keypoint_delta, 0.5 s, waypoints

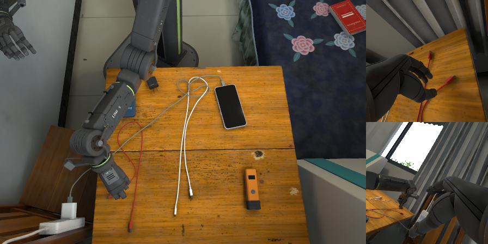R -457 688 465, 55 61 -58, 23 -77 -60, 81, tips 13 -8 104, 18 85 105, 3 86 106, -11 87 102, -24 85 87. L -202 849 91, -1 100 -4, -55 3 84, 20, tips 12 -23 104, 20 -56 105, 5 -56 105, -8 -34 56, -18 -33 50. Base. Camera 1551, 0 94 34, 100 0 0

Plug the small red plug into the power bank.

R500500500t500499501i500502500m500501500r500500500l500500500 L500507495502498504500501514t500500500i500500500m500500500l500500500 B500500500
